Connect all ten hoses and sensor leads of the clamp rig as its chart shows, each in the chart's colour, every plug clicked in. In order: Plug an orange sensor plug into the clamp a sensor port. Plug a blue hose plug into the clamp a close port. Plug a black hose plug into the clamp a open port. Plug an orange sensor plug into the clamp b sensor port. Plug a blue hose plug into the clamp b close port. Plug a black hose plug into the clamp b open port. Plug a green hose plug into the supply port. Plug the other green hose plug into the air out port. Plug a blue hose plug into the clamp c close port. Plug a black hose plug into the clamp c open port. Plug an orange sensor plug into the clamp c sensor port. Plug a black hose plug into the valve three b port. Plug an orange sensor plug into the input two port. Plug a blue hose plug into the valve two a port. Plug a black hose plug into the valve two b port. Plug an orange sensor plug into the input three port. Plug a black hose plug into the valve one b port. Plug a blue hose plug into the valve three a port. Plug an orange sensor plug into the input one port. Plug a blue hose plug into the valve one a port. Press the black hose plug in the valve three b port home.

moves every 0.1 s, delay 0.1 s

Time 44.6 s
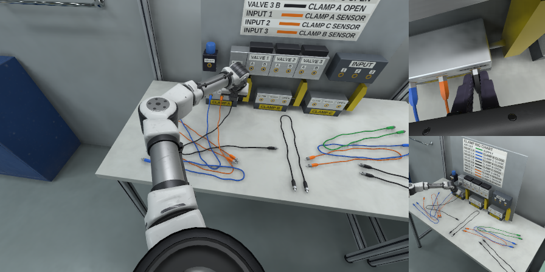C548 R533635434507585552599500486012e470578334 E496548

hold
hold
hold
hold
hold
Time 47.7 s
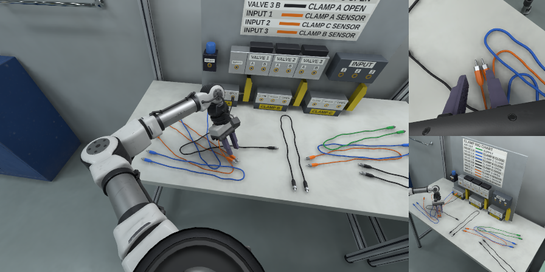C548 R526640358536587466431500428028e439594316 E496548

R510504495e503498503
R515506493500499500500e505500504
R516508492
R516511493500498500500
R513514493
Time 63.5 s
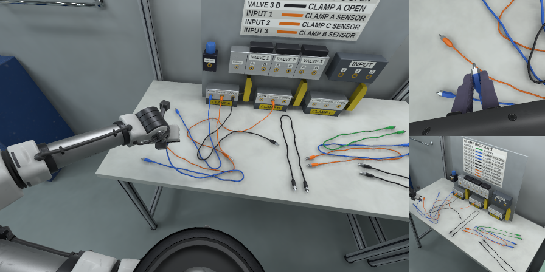C548 R464628360496587550600500507012e410556263 E496548

B508487493
B512480489
B516473485
B519468482
B522463479
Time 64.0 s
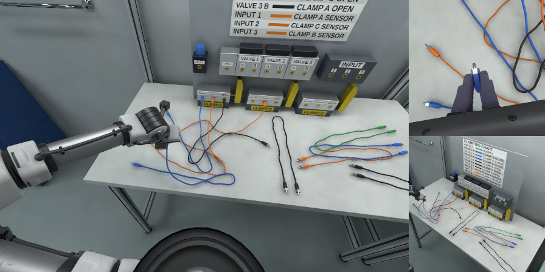C548 R464628360496587550600500507012e410556263 E496548

B524460477
B526457475
B526455475
B526455475
B526456476
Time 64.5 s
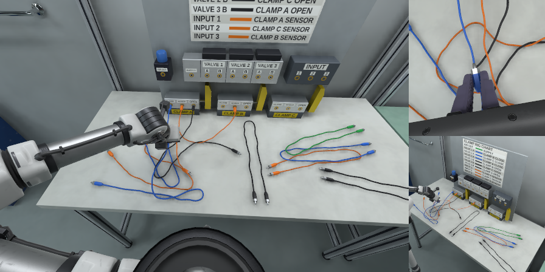C548 R464628360496587550600500507012e410556263 E496548

B525459476
B523462478
B520466481
B517471484
B514478487
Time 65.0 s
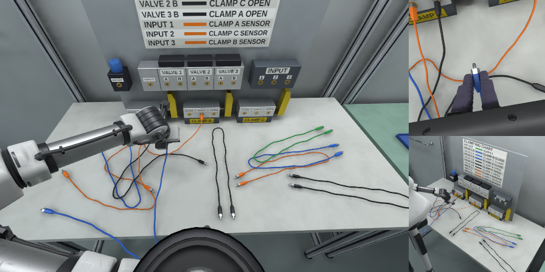C548 R464628360496587550600500507012e412556264 E496548

B510485491
B505492495
hold
hold
hold
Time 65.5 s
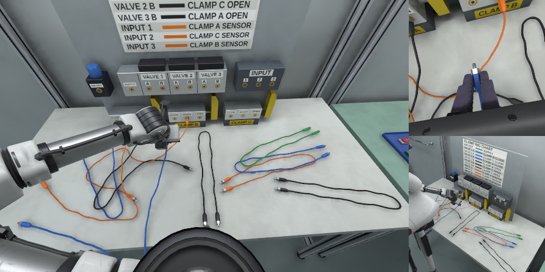C548 R464628360496587550600500507012e410556263 E496548

hold
hold
hold
hold
R500492501
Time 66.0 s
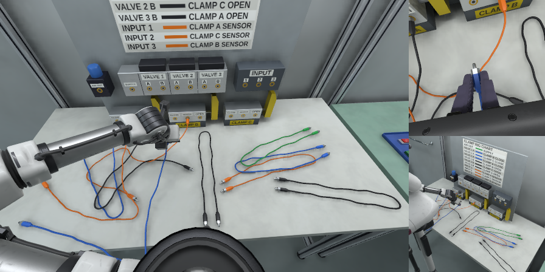C548 R464628360496587550600500507012e410556263 E496548

R501483503
R502471507
R504469514e506483508
R507492525e506495524
R509520534e506510538
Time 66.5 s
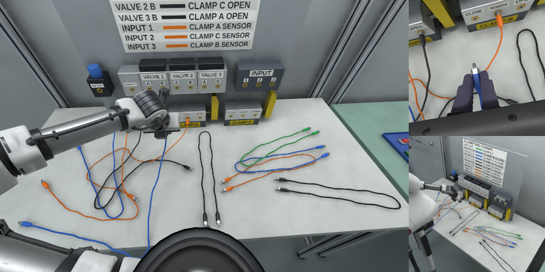C548 R465618364496587550600500507012e412552264 E496548

R508536540
R505534540
R502527537
R500520533e508514527
R499513526
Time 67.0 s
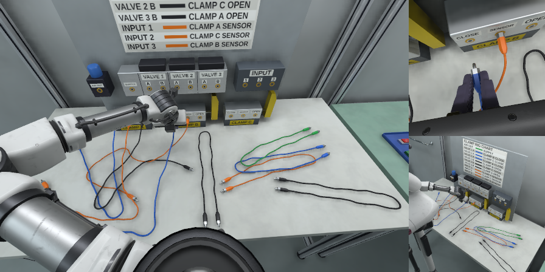C548 R467632383496587550600500507012e415560283 E496548

R499508518
R499505509
R500502504
hold
hold
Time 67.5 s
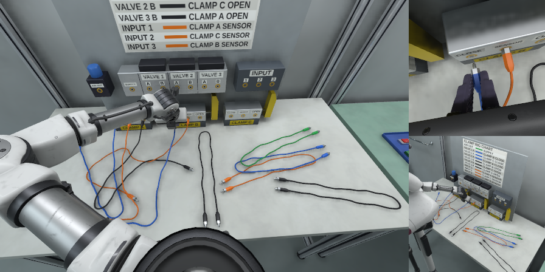C548 R467635390496586550600500507012e418563289 E496548

hold
R498501503
R498501506500500501500
R498501507
R499501507
R499500506
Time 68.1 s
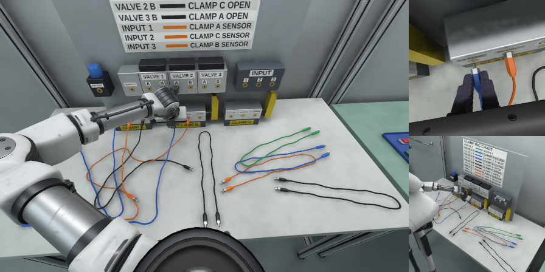C548 R467635392496586550600501507012e418564290 E496548

R500500507
R499500508
R499500510
R499501512502500500500
R498501514503500500500
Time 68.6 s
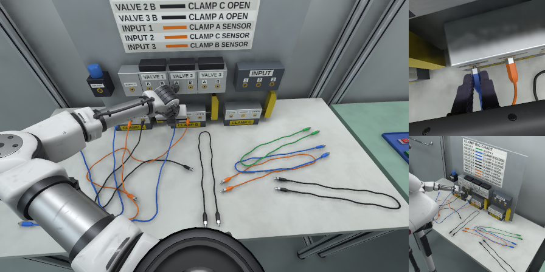C548 R467635394496587549600501507012e419565293 E496548

R498501513
hold
R499501510
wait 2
R499501504e499499498
R500501499e498499496
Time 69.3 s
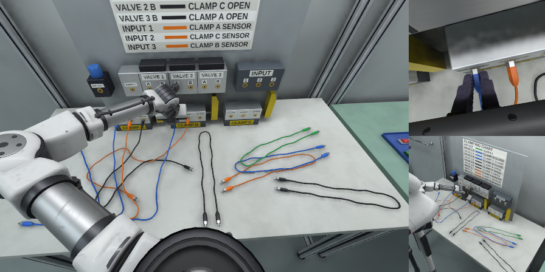C548 R467636396496587549600501507012e420565294 E496548

R500501498e498499496
hold
hold
R500500498500500500516
hold
